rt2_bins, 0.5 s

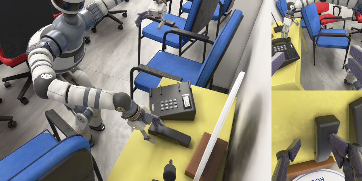R 641 -286 776, 48 26 -84, -1 96 29, 67. L 416 168 969, -10 -93 -36, -98 15 -10, 120. Camera 802 -802 1552, -30 64 -71, 91 41 -2

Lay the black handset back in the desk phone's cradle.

0 128 128 128 128 129 130 191 128 128 128 128 128 128 0
